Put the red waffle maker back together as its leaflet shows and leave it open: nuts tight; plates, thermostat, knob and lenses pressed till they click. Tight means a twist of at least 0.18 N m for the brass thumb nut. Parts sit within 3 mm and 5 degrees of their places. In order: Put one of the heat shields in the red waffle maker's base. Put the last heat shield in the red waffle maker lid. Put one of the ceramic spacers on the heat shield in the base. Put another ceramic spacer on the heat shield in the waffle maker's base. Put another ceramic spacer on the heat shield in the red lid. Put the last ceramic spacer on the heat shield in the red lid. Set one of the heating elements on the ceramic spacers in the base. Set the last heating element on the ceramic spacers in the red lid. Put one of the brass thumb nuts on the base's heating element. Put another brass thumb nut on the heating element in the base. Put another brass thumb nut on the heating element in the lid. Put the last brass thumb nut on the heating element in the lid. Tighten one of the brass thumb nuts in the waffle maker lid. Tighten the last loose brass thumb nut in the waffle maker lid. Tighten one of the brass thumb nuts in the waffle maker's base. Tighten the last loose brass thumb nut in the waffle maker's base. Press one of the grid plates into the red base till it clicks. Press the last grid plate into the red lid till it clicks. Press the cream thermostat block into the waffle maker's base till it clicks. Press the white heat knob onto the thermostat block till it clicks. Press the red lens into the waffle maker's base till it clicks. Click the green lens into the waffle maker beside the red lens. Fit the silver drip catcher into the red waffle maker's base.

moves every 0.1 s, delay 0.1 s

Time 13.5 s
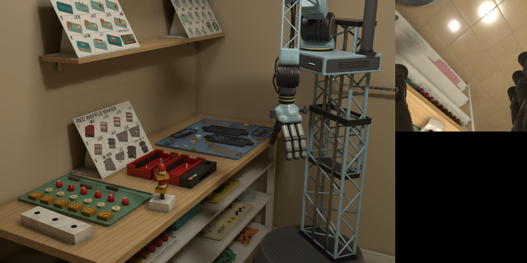C517 R581647671500600500535500406152t500408676i530590678m500590678r470590678e590469708

hold
B500500495
B500500483
B500500467
R498500501 B500500452
R498500502 B500500441
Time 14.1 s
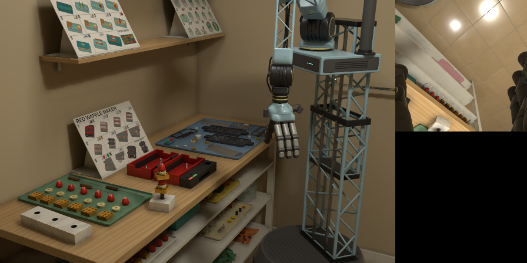C517 R570647677500600500527500404152t500408676i530590678m500590678r470590678e583469714

B500500434
R499499501 B500500432
B500500436
B500500445
R501500500 B500500458
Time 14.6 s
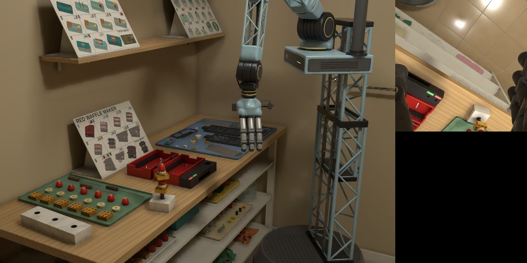C517 R544647699500600500505500400152t500408676i530590678m500590678r470590678e564469731

R502500499 B500500474
hold
R502500498
R501500499
hold
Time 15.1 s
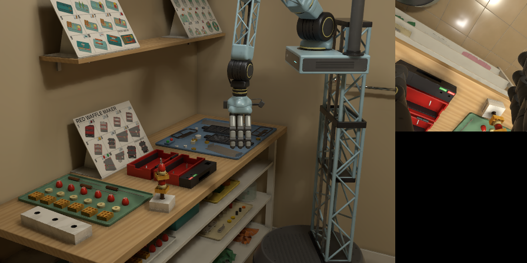C517 R540647703500600500501500400152t500408676i530590678m500590678r470590678e561469735

hold
hold
hold
R500503510500498500500t500502500i500498500m500498500r500498500
R499506522500496500500t500506500i500494500m500494500r500494500
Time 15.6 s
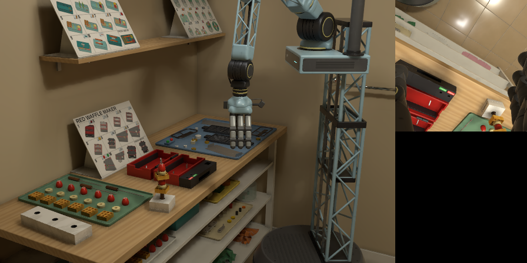C517 R540647704500600500502500400152t500408676i530590678m500590678r470590678e561469735

R498510538500494500500t500509500i500491500m500491500r500491500
R497513549500492500500t500504501i500499500m500499500r500499500
R497516557500490500500t500513504i500494502m500494502r500494502
R497517560500490500500t500499499i500498499m500498499r500498499
R497517562500490500500t500500498i500497499m500497499r500497499
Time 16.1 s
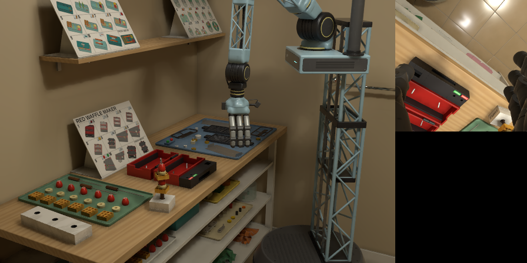C517 R538654729500600500516500401137t500420679i530580679m500580679r470580679e552472744

R497517562500489500500t500498498i500499499m500499499r500499499
R496517562500489500500t500509502i500496501m500496501r500496501
R497518561500489500500t500499499i500499500m500499500r500499500
R496517562501490500500t500502500i500499500m500499500r500499500
R497517562501490500500t500497498i500502499m500502499r500502499
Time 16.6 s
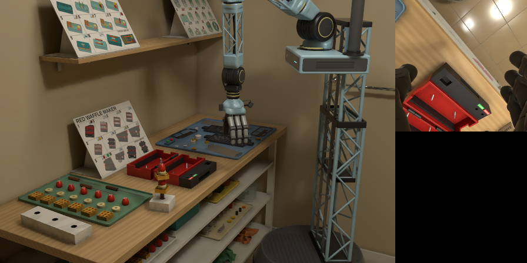C517 R537663760500600499535499406135t500420677i530578679m500578679r470578679e540479754

R496517562501490500500
R497518562500489500500
R497517562500489500500
R497517562500489501500
R497517562501490501500
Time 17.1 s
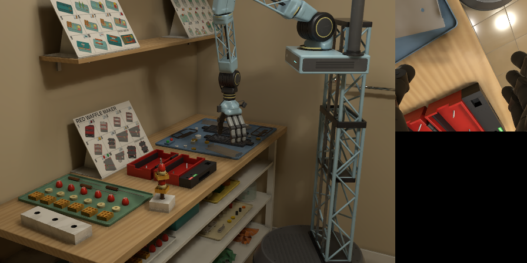C517 R535672792500600499553499415138t500418676i530580678m500580678r470580678e528491767

R497517561501490500500
R496519561501490500500
R496522559500490501500
R498527551500491501500e482538524
R498529540501493500500
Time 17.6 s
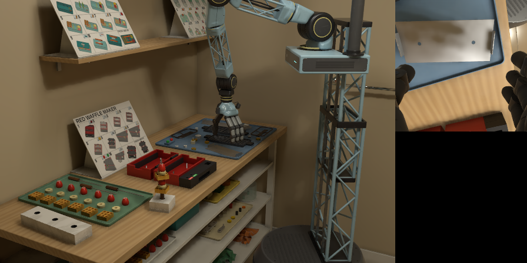C517 R533683822500600499567499426138t500418676i530580678m500580678r470580678e518507782

R499528524501496500500
R500522510
R500513501
hold
hold
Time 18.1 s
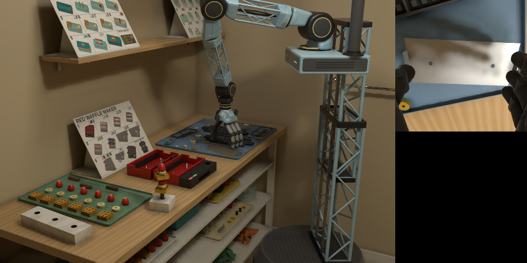C517 R533693828500600500570500428138t500418676i530580678m500580678r470580678e515518784

hold
R500507497500499500500
R500515495
R500519496500499500500
R501517499
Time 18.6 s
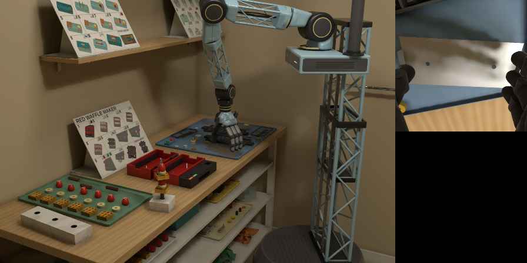C517 R533697827500600500570500429138t500418676i530580678m500580678r470580678e514523782

R501511500
hold
hold
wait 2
Rt500499500
Rt500496500i500504500m500504500r500504500
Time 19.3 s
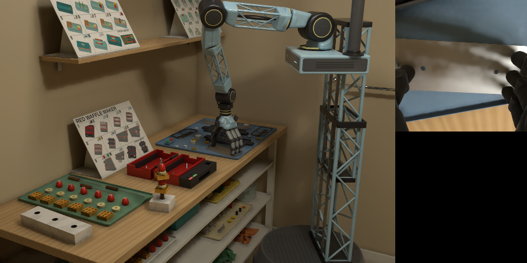C517 R533700827500600500570500429139t500418676i530580678m500580678r470580678e514527782

Rt500492500i500508500m500508500r500508500
Rt500494502i500507501m500507501r500507501
Rt500494500i500506500m500506500r500506500
hold
R500500500t500496499
Rm500503499
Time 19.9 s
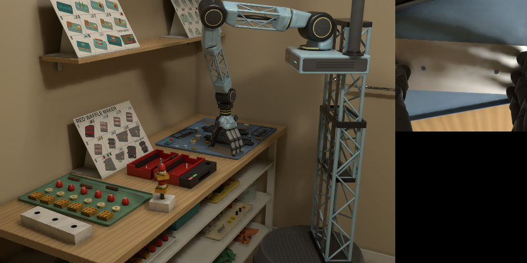C517 R533700827500600500570500429152t500411677i530588678m500588679r470588679e514527781

Rt500495498r500503499
Rt500494497i500503499m500504499
Rt500493497r500504499
hold
Rt500492497m500505498
Ri500504499r500505498
R500498500t500491496m500506498
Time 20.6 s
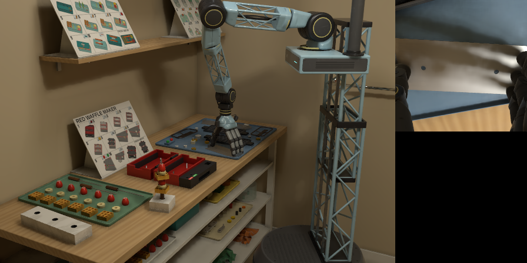C517 R533700827500600500570500429152t500411678i530588679m500588679r470588679e514527781

R500495500t500490495m500506497
R500487500i500505498m500507497r500506497
R498478498500501500500t500489495
R491469488500506500500t500488495m500507497
R483465476500511500500t500488494i500505497m500508496r500507497
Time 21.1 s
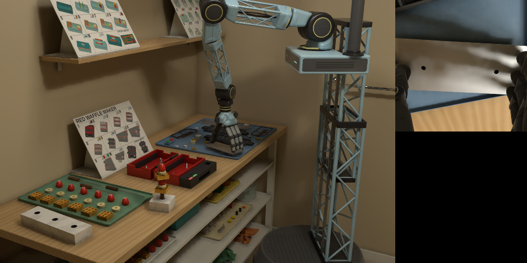C517 R532692825500600500568500427152t500411678i530588679m500588679r470588679e515517782

R474470463500517500500t500487493i500506497
R468479454500521500500r500508497
R464487449500523500500t500486493m500509497
R463492448500524500500t500485492i500506497m500509496
R464495448499524499500r500508496
